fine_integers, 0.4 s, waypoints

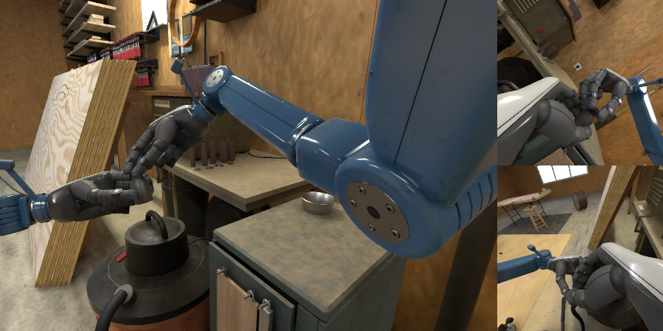R 594 92 174, -56 40 -73, 70 69 -16, 17, tips 25 45 177, 34 83 178, 9 84 177, -14 61 80, -32 60 72. L 589 91 128, -18 -98 6, -98 18 -4, 33, tips 24 -38 177, 34 -93 178, 9 -91 176, -15 -61 80, -31 -59 72. Camera 53 -195 345, 96 5 -26, 6 -100 3
59449,9221,17435,-9940,-21791,-1772,1744,2517,4464,17669,3406,8301,17764,876,8373,17655,-1429,6144,7959,-3152,5985,7191,58892,9091,12788,10149,-12695,11298,3316,2405,-3756,17727,3352,-9293,17766,861,-9112,17611,-1460,-6107,7960,-3124,-5946,7247

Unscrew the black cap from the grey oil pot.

59390,9250,17459,-8561,-21931,-1011,285,2217,7664,16469,3090,6752,17196,776,7173,17155,-1446,6175,7942,-3100,5984,7180,59025,9262,12812,9304,-13271,10748,1807,2230,-7141,16632,3146,-7522,17270,862,-8327,17333,-1494,-6156,7921,-3016,-5842,7307
